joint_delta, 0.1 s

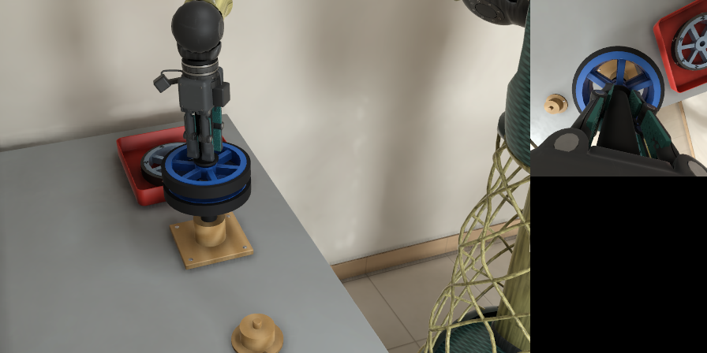R joints 139 71 31 114 -81 -73 99, 621 -475 232, 0 0 -100, -90 -43 0, 27. Torso joints 684. Camera 1294 385 868, -58 -60 -55, -72 70 0

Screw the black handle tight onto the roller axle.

R503500491502497511748490
